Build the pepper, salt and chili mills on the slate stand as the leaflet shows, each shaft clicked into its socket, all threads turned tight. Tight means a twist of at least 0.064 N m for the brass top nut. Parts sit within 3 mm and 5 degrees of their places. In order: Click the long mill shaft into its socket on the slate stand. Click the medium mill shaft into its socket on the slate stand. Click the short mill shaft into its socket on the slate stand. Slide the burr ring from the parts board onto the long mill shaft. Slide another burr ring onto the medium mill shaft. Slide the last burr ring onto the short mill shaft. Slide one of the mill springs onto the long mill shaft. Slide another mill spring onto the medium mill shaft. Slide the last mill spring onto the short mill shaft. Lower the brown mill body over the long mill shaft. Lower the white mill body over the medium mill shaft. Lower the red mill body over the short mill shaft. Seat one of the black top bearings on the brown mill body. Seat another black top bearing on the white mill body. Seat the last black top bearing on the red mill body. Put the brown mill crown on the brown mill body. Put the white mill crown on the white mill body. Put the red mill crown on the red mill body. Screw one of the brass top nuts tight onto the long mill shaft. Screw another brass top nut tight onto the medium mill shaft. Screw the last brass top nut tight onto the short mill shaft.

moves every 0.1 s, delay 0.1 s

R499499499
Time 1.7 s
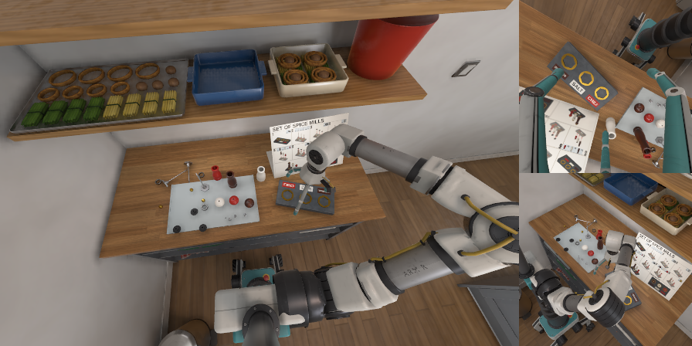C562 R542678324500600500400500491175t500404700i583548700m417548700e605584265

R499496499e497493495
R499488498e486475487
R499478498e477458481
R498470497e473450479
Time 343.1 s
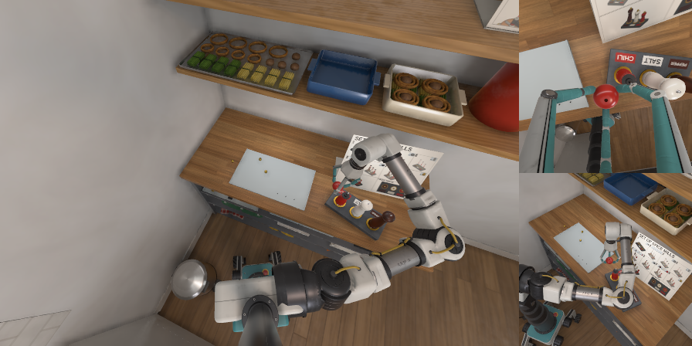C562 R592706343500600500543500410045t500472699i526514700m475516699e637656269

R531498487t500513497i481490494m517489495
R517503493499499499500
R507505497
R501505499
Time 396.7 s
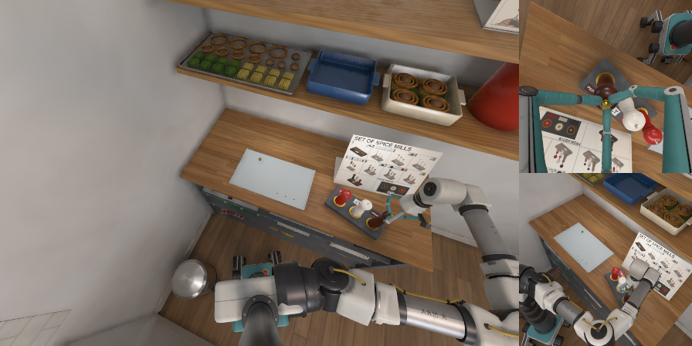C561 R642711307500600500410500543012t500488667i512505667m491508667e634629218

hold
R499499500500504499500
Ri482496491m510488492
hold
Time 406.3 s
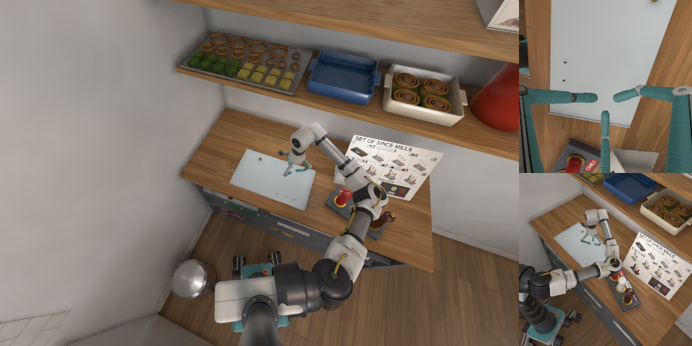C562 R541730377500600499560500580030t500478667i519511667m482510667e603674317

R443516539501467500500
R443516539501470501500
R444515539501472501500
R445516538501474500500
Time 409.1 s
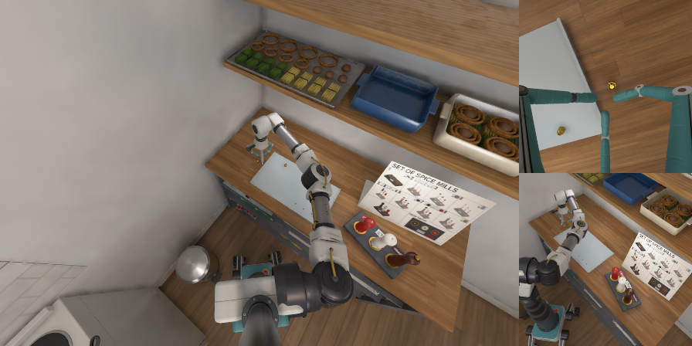C562 R500743407500600500491500600030t500478667i519511667m482510667e556672336

hold
hold
B500500501
hold
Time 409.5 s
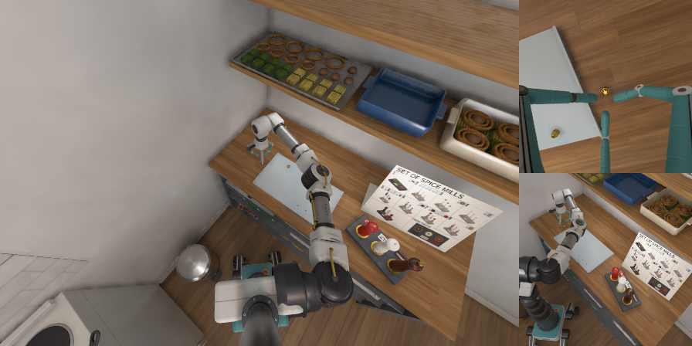C562 R500743407500600500491500600030t500478667i519511667m482510667e556672336

hold
hold
hold
hold
R500499499
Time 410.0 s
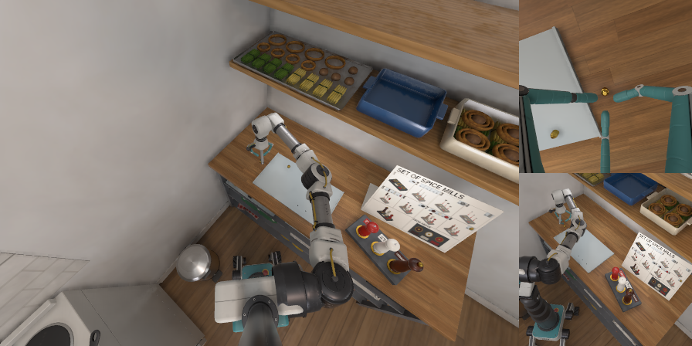C562 R500743407500600500491500600030t500478667i519511667m482510667e556672336

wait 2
R500508498t500501500i500499500
R500518498
R501528498
R500531499
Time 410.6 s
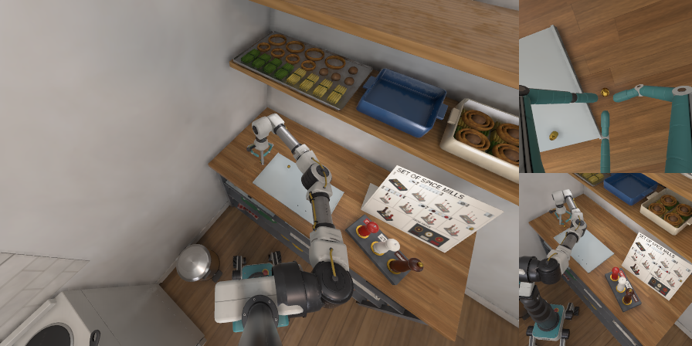C562 R501746407500600500491500600029t500479667i519510667m482510667e556673336

R500528498
R499521498
R500511499
R500504499
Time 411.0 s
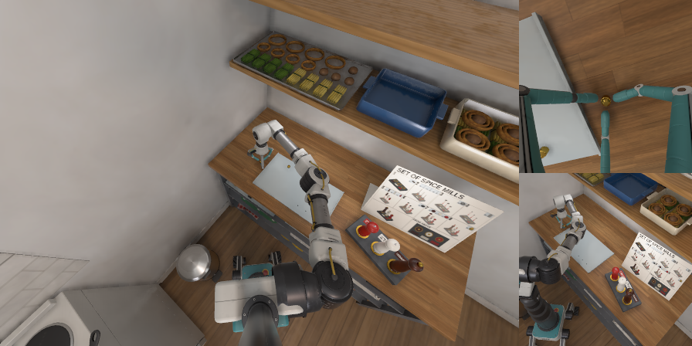C562 R501755407500600500491500600029t500479667i519510667m482510667e555678335

hold
hold
hold
Rt500505500i496498500m504498500
hold
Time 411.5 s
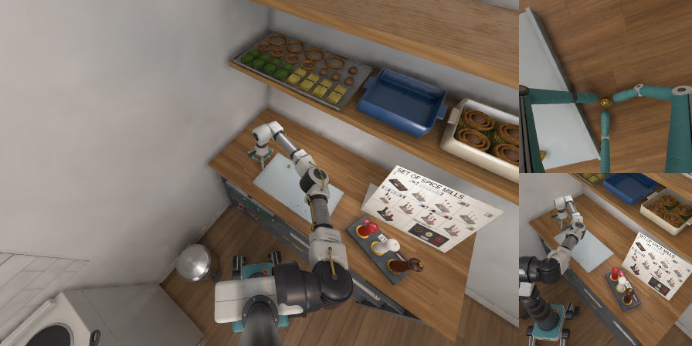C562 R501757407500600500491500600029t500479667i519510667m482510667e555678335

Rt500505500i496498500m504498500
Rt500505500i496498500m504498500
Rt500505500i496498500m504498500
Rt500505500i496498500m504498500
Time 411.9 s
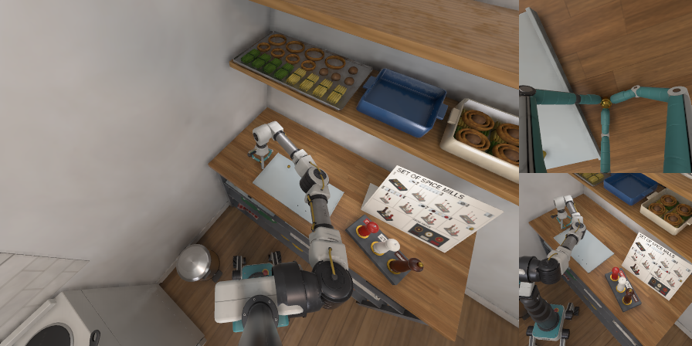C562 R501757407500600500491500600018t500486667i514508667m486508667e555678335

R499499499t500501500i499500500m501500500
Rt500502498i496498498m503498498
Rt500505496i493496496m506496496
Rt500506496i492495495m508496495
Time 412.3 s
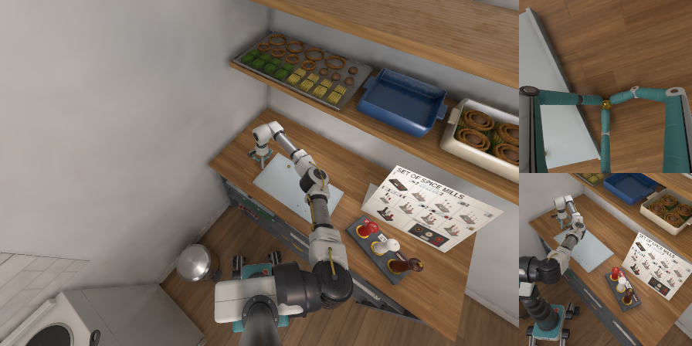C562 R501757407500600500491500600014t500488668i513508668m488507668e555678335

hold
Ri493495496
hold
hold
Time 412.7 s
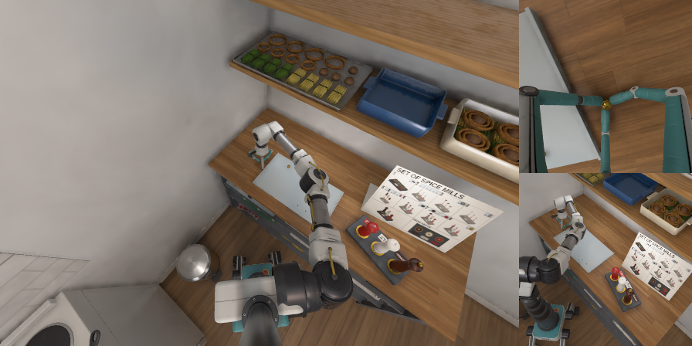C562 R501757407500600500491500600012t500489666i512507667m489507667e555678335

R499487498
R500477498
R501471497500501500500
R505474495500503500500
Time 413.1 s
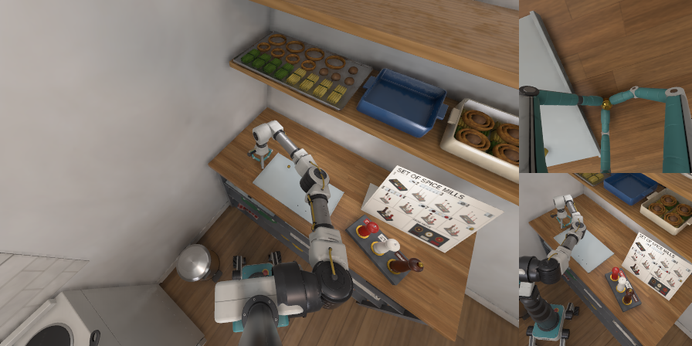C562 R501756407500600500491500600012t500489666i512507667m489507667e556677335

R514478487500506500500
R525482479500508500500
R538485470500511500500
R546487464500513500500
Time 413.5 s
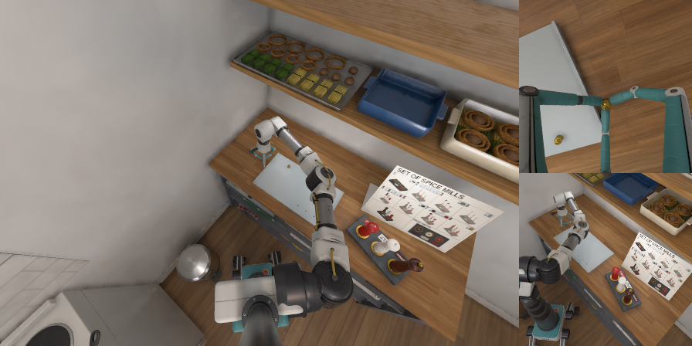C562 R506747403500600501497499600012t500489666i512507667m489507667e564675334

R550487461499514500500
R550486460499515500500
R550485460499516500500
R549485460499517499500e552503471
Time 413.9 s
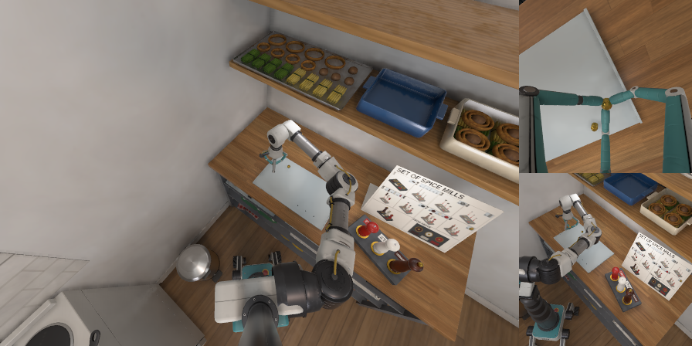C562 R521743392500600501512499599012t500489666i512507667m489507667e584676328

R549484461499516499500e550500469
R549485461499515500500t500504498i492495495
R548485463499513500500
R545486464499511500500
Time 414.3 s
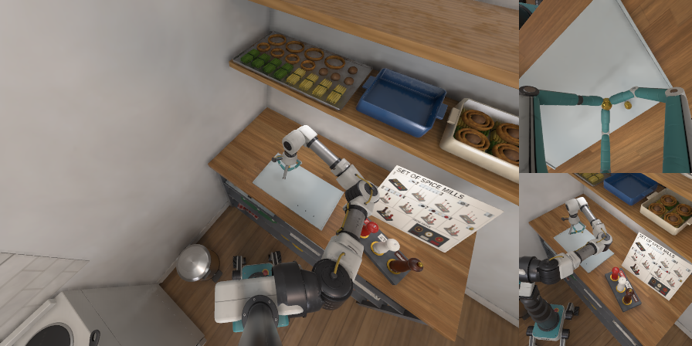C562 R538738378500600501531499595012t500489666i512507667m489507667e602676317

R536489470499508499500
R526491478499505499500
R514494487
R505497494499501500500
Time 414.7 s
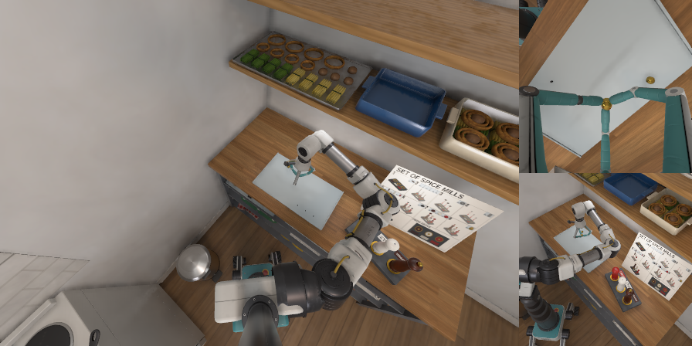C562 R551734368501600501541499591012t500489666i512507667m489506667e614673307

R500498498
hold
hold
hold
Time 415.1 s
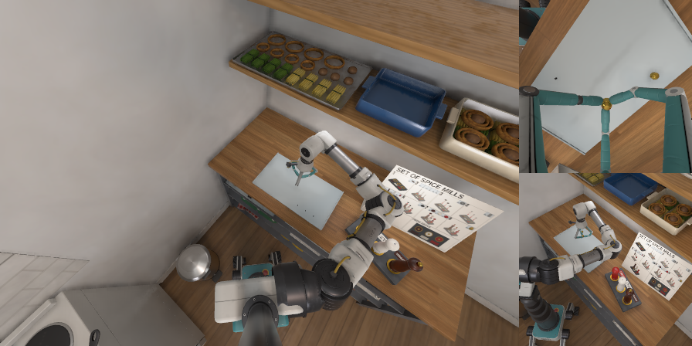C562 R553734367500600500542500591012t500489666i512507667m489506667e615673306

R499499499 B500500498
B503502489
B507505473
B511508455
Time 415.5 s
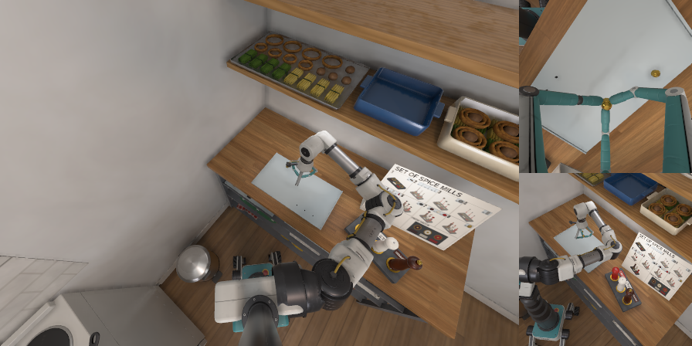C562 R552734367501600500542500591012t500489666i512507667m489506667e614673307

B514510442
B515510436
B515510439
B512508449
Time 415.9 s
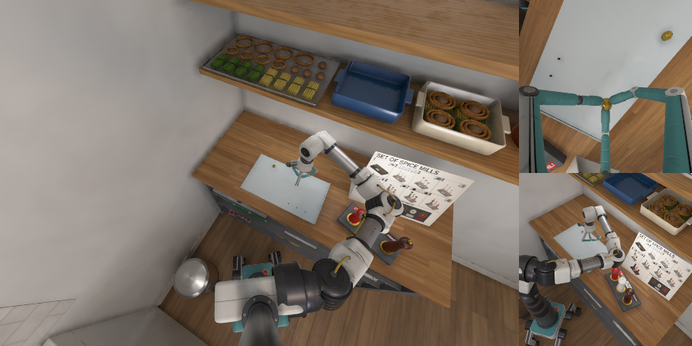C562 R553734367501600500542500591012t500489666i512507667m489506667e614673308

B508506464
B504503483
hold
hold
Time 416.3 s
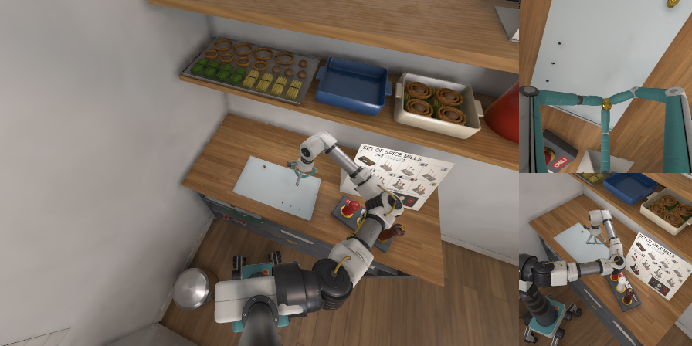C562 R553734367500600500542500591012t500489666i512507667m489506667e616673306

hold
hold
hold
R508495491t500503499m508497495
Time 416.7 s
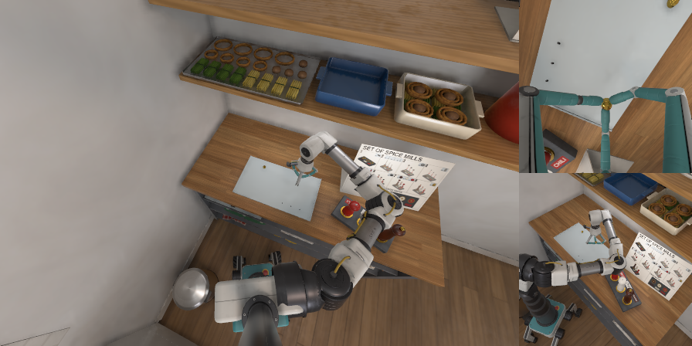C562 R553734367500600500542500591012t500489666i512507667m489506667e615673306

R518490482
R532485470
R540482462
R545480458
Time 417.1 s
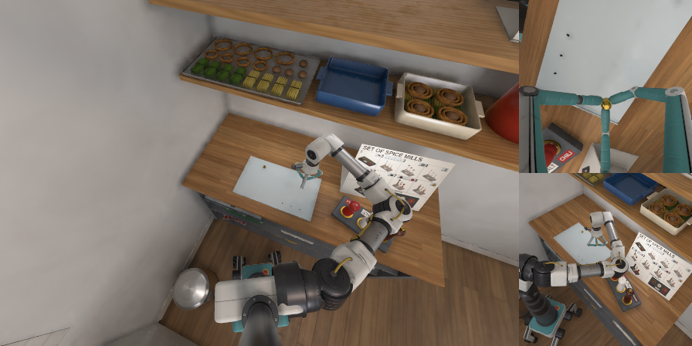C562 R560731361501600500542500591013t500488667i512507667m489506667e620671300

R547478456
R547478456
R548477457
R549477458
